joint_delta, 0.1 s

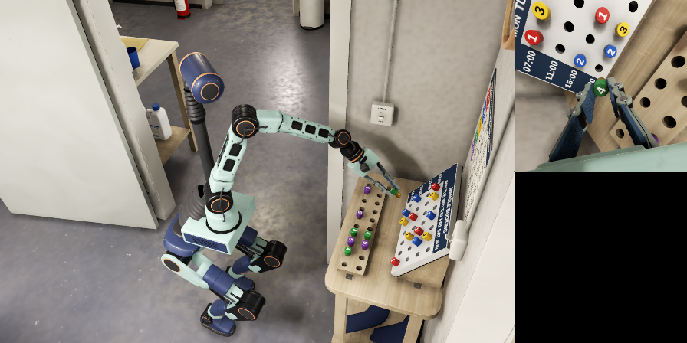R joints -35 18 -8 98 -41 27 104, 650 223 888, 72 0 -69, -49 -70 -52, 24. Torso joints 102. Base. Camera 748 -1003 2115, -34 65 -68, 92 38 -10

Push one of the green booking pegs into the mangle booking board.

R403524376550281406740476 B500500500
